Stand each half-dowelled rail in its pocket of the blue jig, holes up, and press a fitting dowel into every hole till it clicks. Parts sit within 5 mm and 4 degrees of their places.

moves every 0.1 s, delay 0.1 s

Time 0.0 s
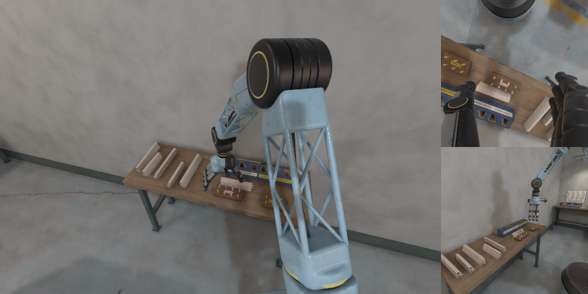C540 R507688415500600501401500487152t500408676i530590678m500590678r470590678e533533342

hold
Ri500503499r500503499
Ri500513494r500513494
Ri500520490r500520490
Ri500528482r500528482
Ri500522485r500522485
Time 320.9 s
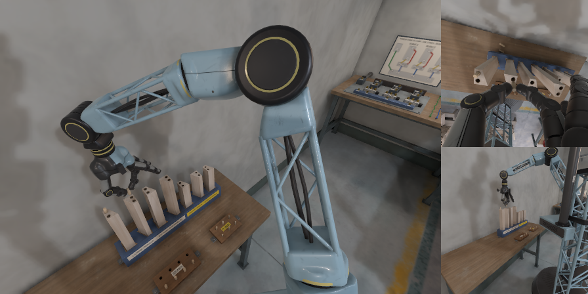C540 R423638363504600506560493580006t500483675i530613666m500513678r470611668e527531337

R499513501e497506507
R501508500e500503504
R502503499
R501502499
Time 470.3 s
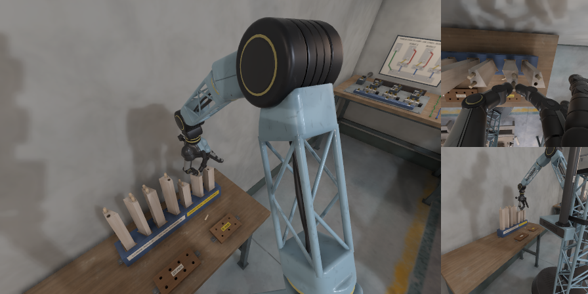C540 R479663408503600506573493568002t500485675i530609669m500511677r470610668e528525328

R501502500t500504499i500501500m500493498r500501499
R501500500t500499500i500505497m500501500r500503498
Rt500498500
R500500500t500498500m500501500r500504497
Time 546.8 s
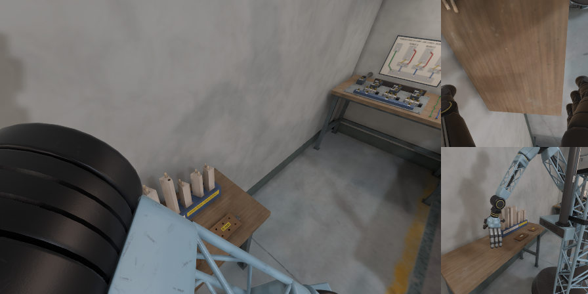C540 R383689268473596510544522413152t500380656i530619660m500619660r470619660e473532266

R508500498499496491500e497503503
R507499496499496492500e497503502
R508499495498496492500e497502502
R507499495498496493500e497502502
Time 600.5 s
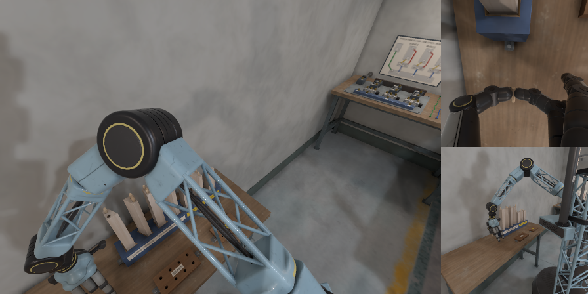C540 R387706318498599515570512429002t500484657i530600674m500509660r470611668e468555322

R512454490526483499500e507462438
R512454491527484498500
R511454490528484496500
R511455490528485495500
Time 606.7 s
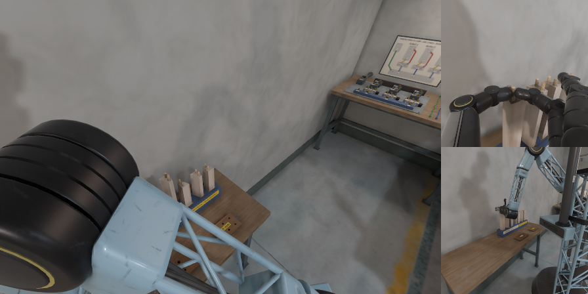C540 R411647344478500597597500522001t500485657i530595676m500509660r470599674e466539278

Rt500504498i500499500m500493497r500501499
Rt500499500i500497501m500501500r500501500
hold
Rt500498500m500502500
hold
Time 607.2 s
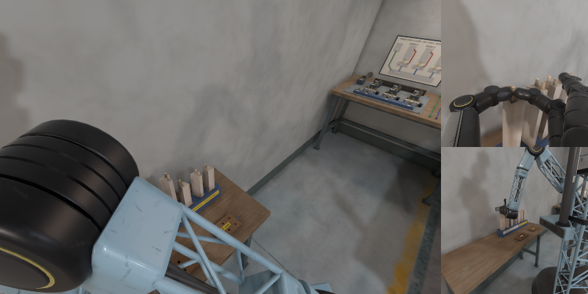C540 R411647344478500597597500522003t500484657i530595675m500510660r470601674e466539278

Rt500496500m500504500
Rt500493500i500509496m500509500r500508495
Rt500491500i500519490m500511500r500515490
Rt500494500i500520489r500516490
Rt500497500i500517488r500515490
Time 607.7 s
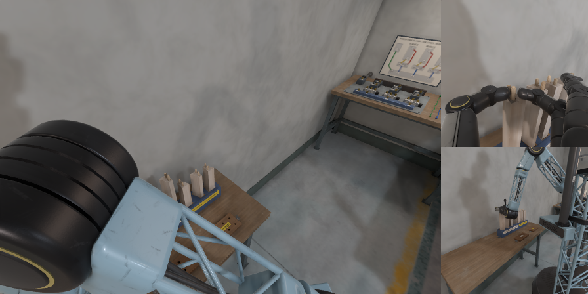C540 R411647344478500597597500522019t500477658i530607670m500519660r470609668e466539278

Ri500512491r500511492
Ri500509493r500507494
Rt500501501i500506495
Rr500502498
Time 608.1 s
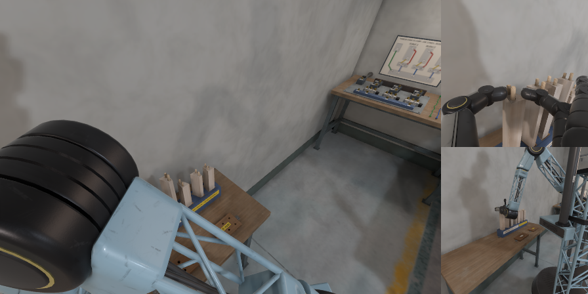C540 R411647344478500597597500522024t500475657i530623658m500522661r470623659e466539278

Ri500502498r500503497
hold
hold
R501494499
R501488498
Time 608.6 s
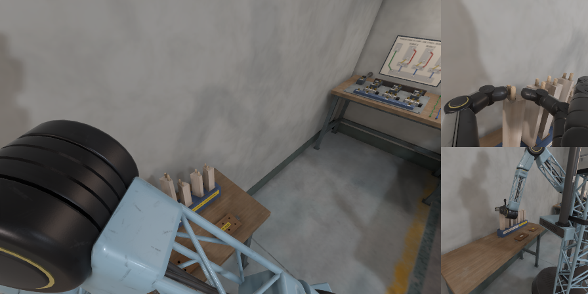C540 R411646344478500597597500522023t500476658i530622659m500522661r470622659e467538278

R501484497499500501500
R501484498497500502500
R500487499491501506500
R501491500485501511500
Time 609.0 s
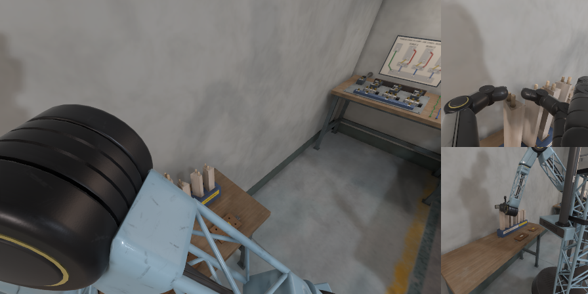C540 R411640343478504597597505522023t500476658i530622659m500522661r470622659e474533277

R500492500480502517500
R501493501476504521500
R500492500474506522500
R500493500475508522500
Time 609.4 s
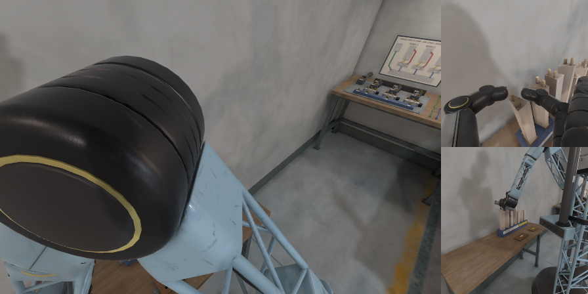C540 R411639343478524594594532513023t500476658i530622659m500522661r470622659e485525279

R500493501475510521500
R499493502475511521500
R500493501475513520500
R500493501476514519500
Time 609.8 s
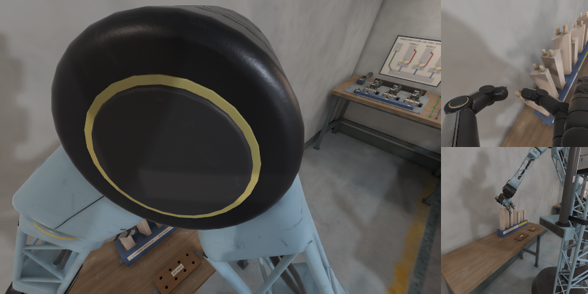C540 R411636343480552583576561480023t500476658i530623659m500522661r470622659e503516280

R499494501476516518500
R500494502476517517500
R500494502476519516500
R500494503477520515500
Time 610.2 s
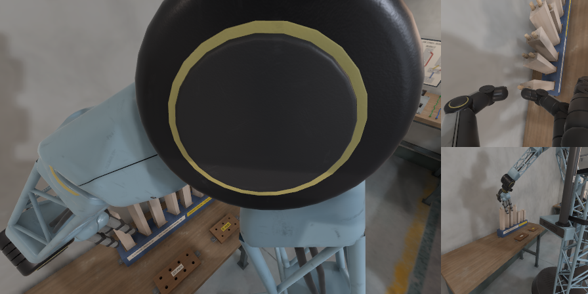C540 R411634343483572567550565443023t500476658i530623659m500522661r470622659e512513282

R500494503477522513500
R501495502477523512500
R500495502477523510500
R500496503478524509500
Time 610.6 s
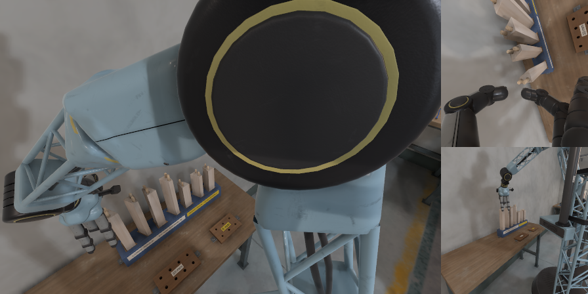C540 R411632343486587547516548414023t500476658i530623659m500522661r470622659e515512285

R500496503478525507500
R501497502478526505500
R500496502478526503500
R500497503479527502500
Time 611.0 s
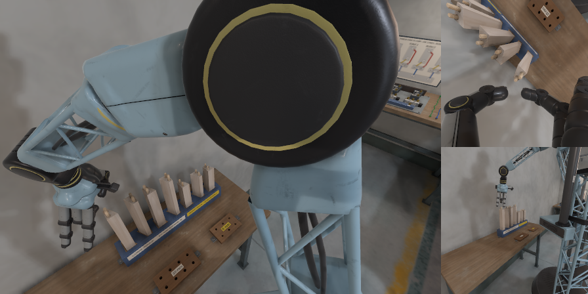C540 R410630343490596526484524404023t500476658i530623659m500522661r470622659e515513289

R501497503479528500500
R502497502480527498500
R501498502483522497500
R501500502488515497500
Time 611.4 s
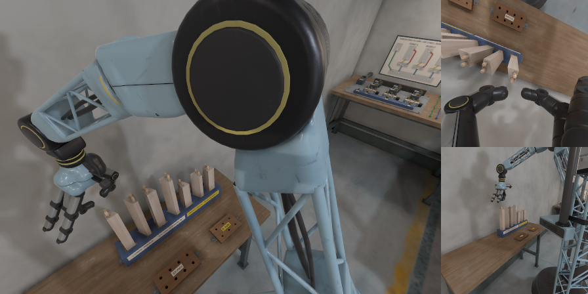C540 R410628344494600500445496416023t500476658i530623659m500522661r470622659e511517299

R501501500493508498500
R501500500
hold
hold
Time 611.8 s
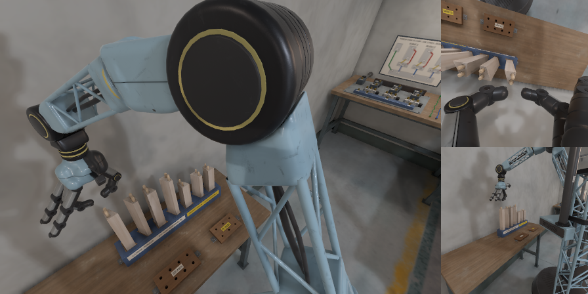C540 R410629344496600494440492421023t500476658i530623659m500522661r470622659e510518301

Rt500499500
Rt500492508m500508507
Rt500474518m500529517
Rt500448520m500547519
Rt500445512m500554511
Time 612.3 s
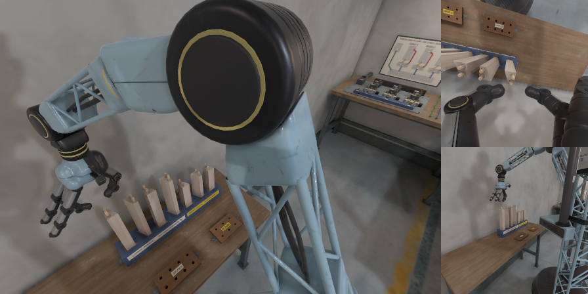C540 R410629344496600494440492421069t500455675i530623659m500547677r470622659e510518301

Rt500453502
Rm500525497
Rt500486497
hold
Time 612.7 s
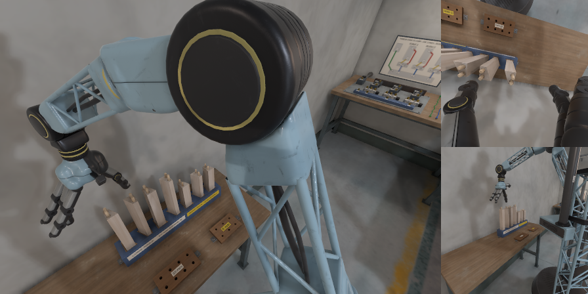C540 R410629344496600494440492421152t500410677i530623659m500587679r470622659e510518301

R501500500500501500500t500500499i500502498m500499500r500503497
R502500499500505500500t500505499m500495500
R503501498500510500500
R503502497501512500500t500503499m500496499r500503497
